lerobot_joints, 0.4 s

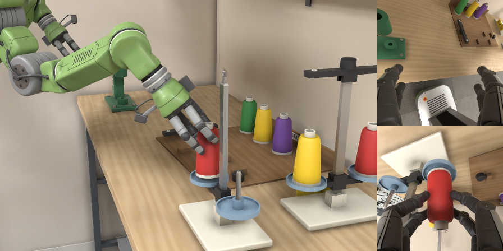R joints 62 -24 57 80 46 -95 -93, 376 -591 165, 52 -34 -79, 48 87 -5, 33, tips 19 -24 146, 18 25 146, -18 25 146, -18 -24 146. L joints 38 -40 34 133 107 -150 123, 332 187 211, 45 -47 -76, -32 -88 35, 126, tips 18 74 147, 18 -74 147, -18 -74 147, -18 74 147. Torso joints 763. Base. Camera -117 -1440 516, 45 84 -31, 88 -47 -1
{"right_j1.pos": 61.8, "right_j2.pos": -23.5, "right_j3.pos": 57.0, "right_j4.pos": 80.1, "right_j5.pos": 46.3, "right_j6.pos": -95.2, "right_j7.pos": -93.1, "right_grip.pos": 26, "right_thumb_x.pos": 18.6, "right_thumb_y.pos": -24.4, "right_thumb_z.pos": 146.2, "right_index_x.pos": 18.4, "right_index_y.pos": 24.6, "right_index_z.pos": 146.3, "right_middle_x.pos": -18.4, "right_middle_y.pos": 24.5, "right_middle_z.pos": 146.2, "right_ring_x.pos": -18.4, "right_ring_y.pos": -23.9, "right_ring_z.pos": 146.0, "left_j1.pos": 38.3, "left_j2.pos": -40.3, "left_j3.pos": 33.8, "left_j4.pos": 132.8, "left_j5.pos": 106.8, "left_j6.pos": -149.6, "left_j7.pos": 123.3, "left_grip.pos": 100, "left_thumb_x.pos": 18.4, "left_thumb_y.pos": 74.0, "left_thumb_z.pos": 146.6, "left_index_x.pos": 18.4, "left_index_y.pos": -74.1, "left_index_z.pos": 146.5, "left_middle_x.pos": -18.4, "left_middle_y.pos": -74.1, "left_middle_z.pos": 146.5, "left_ring_x.pos": -18.4, "left_ring_y.pos": 74.1, "left_ring_z.pos": 146.5, "t1.pos": 763.0, "forward.pos": 0.0, "left.pos": 0.0, "turn_left.pos": 0.0}

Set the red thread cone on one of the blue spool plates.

{"right_j1.pos": 61.9, "right_j2.pos": -23.3, "right_j3.pos": 55.9, "right_j4.pos": 79.7, "right_j5.pos": 45.9, "right_j6.pos": -93.8, "right_j7.pos": -94.2, "right_grip.pos": 15, "right_thumb_x.pos": 18.4, "right_thumb_y.pos": -12.5, "right_thumb_z.pos": 142.2, "right_index_x.pos": 17.4, "right_index_y.pos": 8.7, "right_index_z.pos": 141.4, "right_middle_x.pos": -19.4, "right_middle_y.pos": 8.6, "right_middle_z.pos": 141.2, "right_ring_x.pos": -19.4, "right_ring_y.pos": -10.8, "right_ring_z.pos": 142.8, "left_j1.pos": 38.4, "left_j2.pos": -40.3, "left_j3.pos": 33.8, "left_j4.pos": 132.8, "left_j5.pos": 106.9, "left_j6.pos": -149.6, "left_j7.pos": 123.3, "left_grip.pos": 100, "left_thumb_x.pos": 18.4, "left_thumb_y.pos": 74.0, "left_thumb_z.pos": 146.6, "left_index_x.pos": 18.4, "left_index_y.pos": -74.1, "left_index_z.pos": 146.5, "left_middle_x.pos": -18.4, "left_middle_y.pos": -74.1, "left_middle_z.pos": 146.5, "left_ring_x.pos": -18.4, "left_ring_y.pos": 74.1, "left_ring_z.pos": 146.5, "t1.pos": 763.0, "forward.pos": 0.0, "left.pos": 0.0, "turn_left.pos": 0.0}
